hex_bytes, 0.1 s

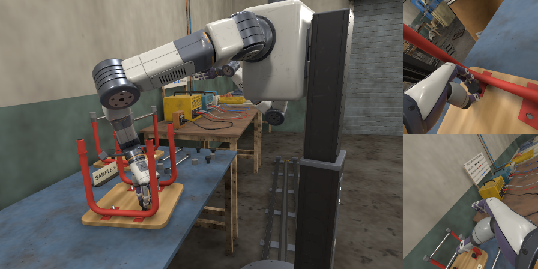R -43 11 1341, -96 25 11, 9 -11 99, 96, tips 15 -12 123, 21 106 124, 4 106 125, -13 107 122, -28 104 102. L -215 425 764, 1 100 -1, -67 1 74, 22, tips 20 -27 124, 25 -66 126, 6 -61 124, -11 -43 56, -22 -42 51. Base. Camera 1201, -1 25 97, 100 4 0

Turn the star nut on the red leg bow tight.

8008008008008008000008008008008008008008008008008008008008008008007F880380280A7FC86DEEF7F4800800800800800800800800800800800800800800800800800
